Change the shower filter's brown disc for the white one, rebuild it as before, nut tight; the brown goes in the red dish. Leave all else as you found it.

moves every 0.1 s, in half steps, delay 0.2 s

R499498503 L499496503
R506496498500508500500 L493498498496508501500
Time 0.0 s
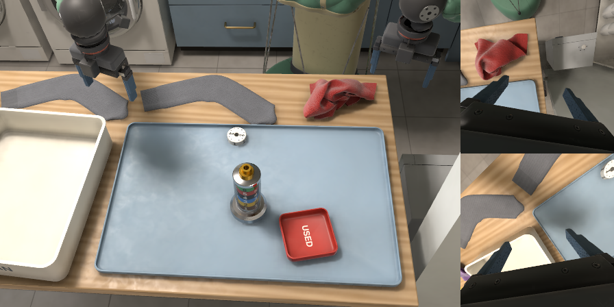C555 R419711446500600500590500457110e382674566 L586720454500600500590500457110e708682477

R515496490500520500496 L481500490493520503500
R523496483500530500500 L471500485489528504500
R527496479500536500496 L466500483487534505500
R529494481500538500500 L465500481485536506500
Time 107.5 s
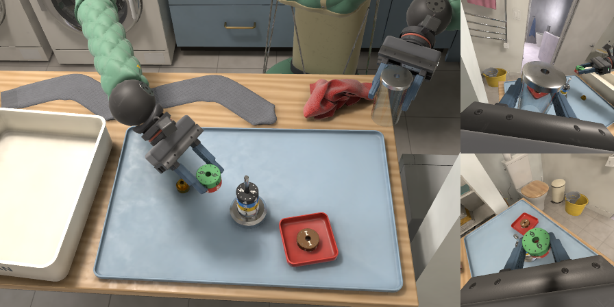C555 R480711381566558452441500419044e405691529 L566692412451526417414500551057e716677486

R517494506
R535494513
R544496516
R546494515
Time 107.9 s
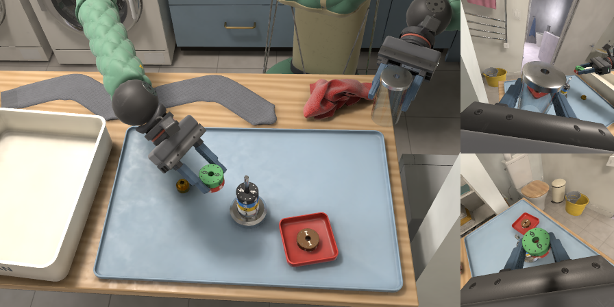C555 R482712382566557452441500419044e405691529 L566692412451526417414500551057e716677486

R548494514
R544496514
R539500513
R530502512
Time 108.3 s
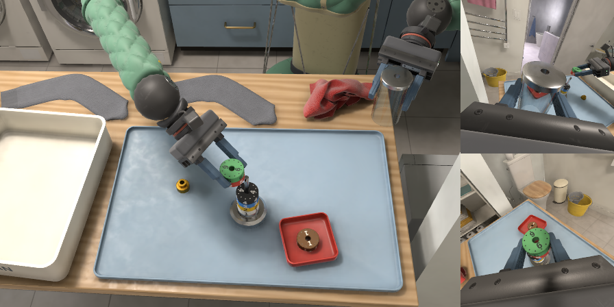C555 R492711384566558452441500419044e406689528 L566692412451526417414500551057e716677486

R518506508
R504508505
R499510503
R499508503
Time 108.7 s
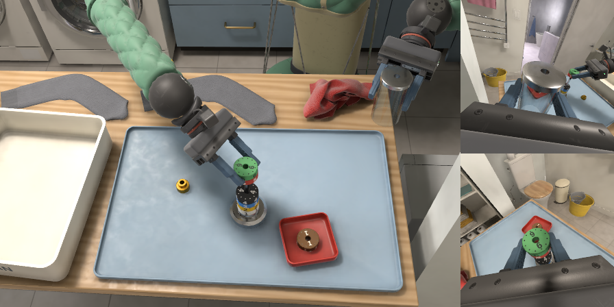C555 R498713386566558452441500419044e407689527 L566692412451526417414500551057e716677486

R500510504
R500512504
R499514503
R499514503
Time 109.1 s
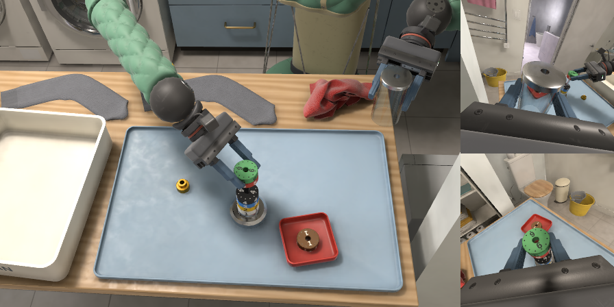C555 R498716386566558452441500419044e407690527 L566692412451526417414500551057e716677486

R499508503
hold
hold
R500504504
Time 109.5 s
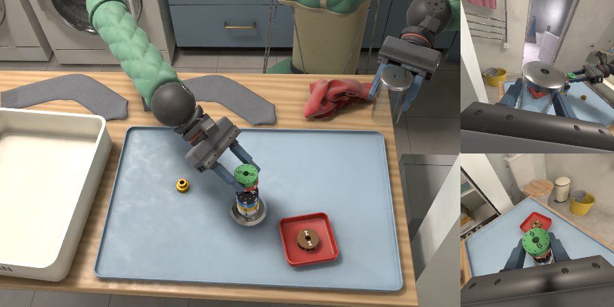C555 R498719386566558452441500419044e407692527 L566692412451526417414500551057e716677486

R500512504
R499516503
R499512503
hold
hold
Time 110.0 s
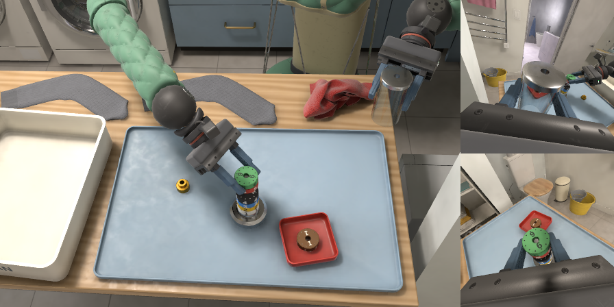C555 R498722386566558452441500419044e407694527 L566692412451526417414500551057e716677486

R500496504
hold
hold
hold
R499514503
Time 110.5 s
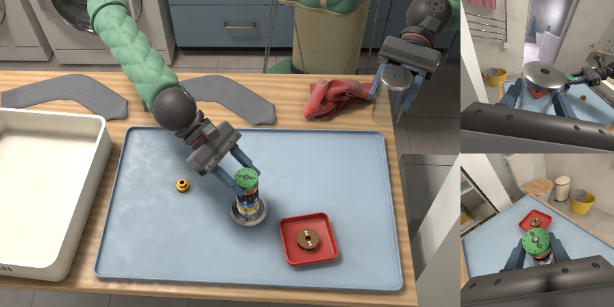C555 R498723386566558452441500419044e406694527 L566692412451526417414500551057e716677486

R499528503
R501526502
R499516503
R499506503
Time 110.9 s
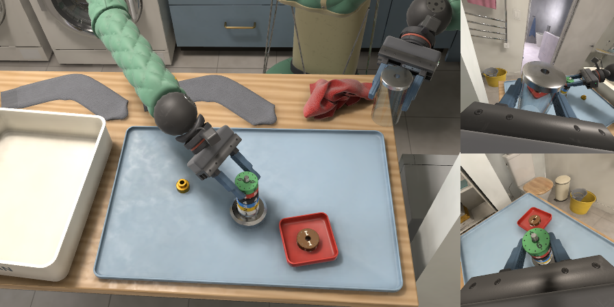C555 R498727386566558452441500419044e406696527 L566692412451526417414500551057e716677486

hold
hold
hold
R499498503500500500533
hold
